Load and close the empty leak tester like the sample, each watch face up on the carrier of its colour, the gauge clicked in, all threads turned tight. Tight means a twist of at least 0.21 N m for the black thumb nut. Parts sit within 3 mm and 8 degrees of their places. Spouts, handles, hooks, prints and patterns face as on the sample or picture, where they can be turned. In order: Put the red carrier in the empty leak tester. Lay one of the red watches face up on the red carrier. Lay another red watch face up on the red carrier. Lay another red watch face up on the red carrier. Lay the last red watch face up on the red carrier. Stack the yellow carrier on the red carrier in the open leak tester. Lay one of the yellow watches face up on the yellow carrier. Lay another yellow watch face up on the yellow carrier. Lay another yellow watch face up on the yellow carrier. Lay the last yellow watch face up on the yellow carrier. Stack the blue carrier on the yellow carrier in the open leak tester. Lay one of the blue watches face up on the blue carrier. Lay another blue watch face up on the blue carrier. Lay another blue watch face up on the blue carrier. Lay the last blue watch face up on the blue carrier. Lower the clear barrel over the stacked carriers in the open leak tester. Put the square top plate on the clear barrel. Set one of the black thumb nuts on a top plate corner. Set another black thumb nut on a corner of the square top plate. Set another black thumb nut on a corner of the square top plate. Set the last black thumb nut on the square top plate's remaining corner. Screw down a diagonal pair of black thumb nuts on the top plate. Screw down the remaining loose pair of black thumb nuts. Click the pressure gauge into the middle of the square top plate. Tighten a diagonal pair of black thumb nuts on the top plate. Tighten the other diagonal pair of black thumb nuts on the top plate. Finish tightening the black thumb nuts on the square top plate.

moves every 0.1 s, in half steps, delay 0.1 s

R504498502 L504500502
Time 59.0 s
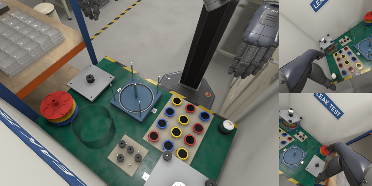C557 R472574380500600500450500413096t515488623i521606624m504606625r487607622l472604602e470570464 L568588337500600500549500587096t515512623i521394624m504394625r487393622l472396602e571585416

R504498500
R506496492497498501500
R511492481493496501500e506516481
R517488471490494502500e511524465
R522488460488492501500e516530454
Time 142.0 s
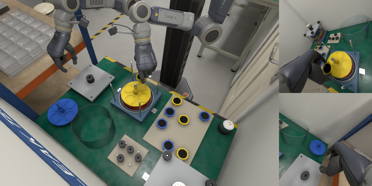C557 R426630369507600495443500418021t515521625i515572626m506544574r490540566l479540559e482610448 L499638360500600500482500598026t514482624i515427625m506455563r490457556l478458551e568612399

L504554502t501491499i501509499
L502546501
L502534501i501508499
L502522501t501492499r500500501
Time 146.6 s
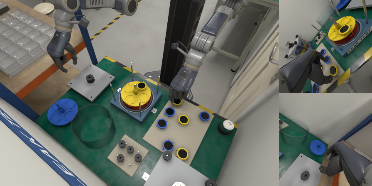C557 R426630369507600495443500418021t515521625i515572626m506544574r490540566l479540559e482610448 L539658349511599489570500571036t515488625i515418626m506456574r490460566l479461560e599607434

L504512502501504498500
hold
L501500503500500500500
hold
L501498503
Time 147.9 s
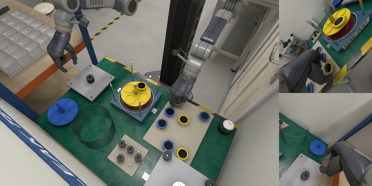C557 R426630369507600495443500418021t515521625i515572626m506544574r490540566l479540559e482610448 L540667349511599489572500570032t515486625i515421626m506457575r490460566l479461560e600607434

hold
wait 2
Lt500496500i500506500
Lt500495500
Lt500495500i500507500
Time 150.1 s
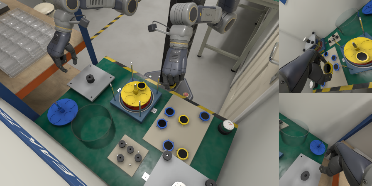C557 R426630369507600495443500418021t515521625i515572626m506544574r490540566l479540559e482610448 L526630347514599494533501594025t515482624i515428625m506456564r490458557l478459551e585613415

L417486494500466500500
L411496493500466500500
L409498493502466501500
L409500493502466501500
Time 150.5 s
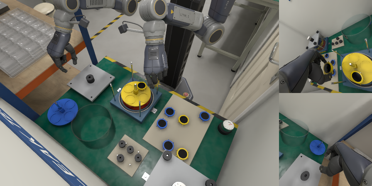C557 R426630368507600495443500418021t515521625i515572626m506544574r490540566l479540559e482610448 L508626345516599499507500600025t516482624i515427625m506455563r490458556l478459551e567612397

L416508493499468502500
L430518495499472502500
L460532497500484500500
R504498502 L487538499
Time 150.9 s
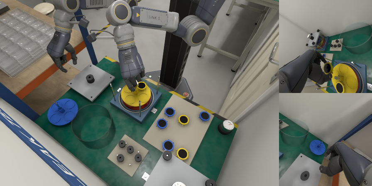C557 R426630369507600495443500418021t515521625i515572626m506544574r490540566l479540559e482610448 L489628344516599503483500598025t516482624i515427625m506455563r490458556l478459551e548604389

L502528501
L504514500
hold
hold
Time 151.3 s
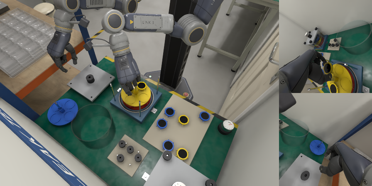C557 R426630369507600495443500418021t515521625i515572626m506544574r490540566l479540559e482610448 L487634343516599503481500598025t516482624i515427625m506455563r490458556l478459551e547604389

L501498503499500502500
hold
hold
L503512499t501487498i501513498r500499499l500499500
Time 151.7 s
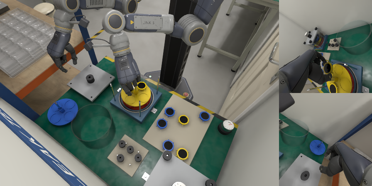C557 R426630369507600495443500418021t515521625i515572626m506544574r490540566l479540559e482610448 L487634344515599503481500598025t516482624i515427625m506455563r490458556l478459551e548604389

L503528497t501489498i501511498
L503544499t501490498i501510498
L502554501t501491499
L504552502t501492499i501509499
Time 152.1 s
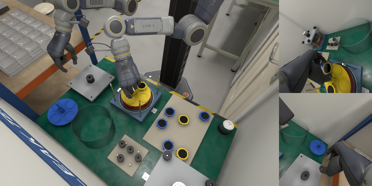C557 R426630369507600495443500418021t515521625i515572626m506544574r490540566l479540559e482610448 L487640343515599503481500598025t516482624i515427625m506455563r490457556l478458551e549605390

L504546502t500492499i500508499
L502534501
L502524501i501507499
L502512501t500492499
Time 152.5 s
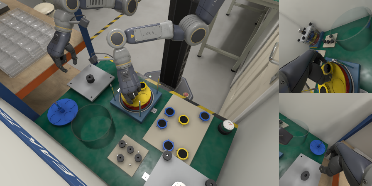C557 R426630369507600495443500418021t515521625i515572626m506544574r490540566l479540559e482610448 L487650343515599503481500598026t516483624i514427626m506455563r490457556l478458551e550606391

L502504501r500500501
L502500501l501501501
Lm500500501
hold
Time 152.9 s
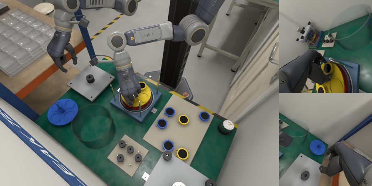C557 R426630369507600495443500418021t515521625i515572626m506544574r490540566l479540559e482610448 L487652343515599503481500598026t515483624i515427626m506455563r490457557l478459552e550606391

hold
Lt500496500i500504500
Lt499500500i500501500m500500499
Lt500501500i500499500
Lt500503500i500497500
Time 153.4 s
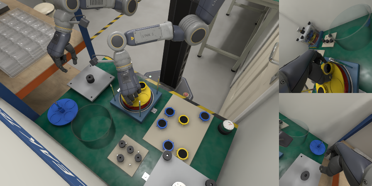C557 R426630369507600495443500418021t515521625i515572626m506544574r490540566l479540559e482610448 L487652343515599503481500598027t515483625i515427626m506455564r490457557l478459552e550606391

Lt500504500i500496500
Lt500505500i500493500m500501503r500500502l500500502
Lt500502500m500500506r500502503
L502500501m500501507r500501503l501502505
